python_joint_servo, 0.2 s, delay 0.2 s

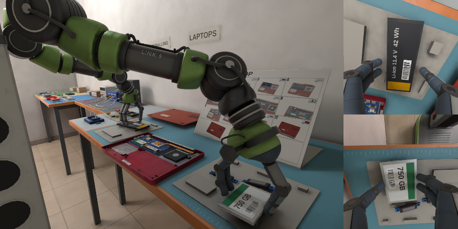R joints 45 -20 95 -33 -50 -123, 240 -443 840, -2 4 -100, -6 100 4, 65, tips 0 -41 145, 12 40 147, -12 41 147. L joints 2 -20 95 -9 -37 -165, 372 239 843, -2 -1 -100, 98 19 -2, 79, tips 0 49 146, 12 -47 147, -12 -48 147. Torso joints 816. Base. Camera -71 -600 1089, 62 75 -24, 76 -65 -5
right.servo_j([0.789, -0.353, 1.654, -0.574, -0.870, -2.143])
right.gripper.move(0.065)
right.move_thumb(0.000, -0.041, 0.145)
right.move_index(0.012, 0.040, 0.147)
right.move_middle(-0.012, 0.041, 0.147)
left.servo_j([0.031, -0.354, 1.662, -0.161, -0.642, -2.885])
left.gripper.move(0.079)
left.move_thumb(0.000, 0.049, 0.146)
left.move_index(0.012, -0.047, 0.147)
left.move_middle(-0.012, -0.048, 0.147)
torso.move(0.816)
base.move(0.000, 0.000, 0.000)

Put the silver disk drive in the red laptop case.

right.servo_j([0.492, -0.388, 1.715, -0.676, -1.237, -1.725])
right.gripper.move(0.050)
right.move_thumb(0.000, -0.031, 0.144)
right.move_index(0.012, 0.030, 0.146)
right.move_middle(-0.012, 0.030, 0.146)
left.gripper.move(0.080)
left.move_index(0.012, -0.048, 0.147)
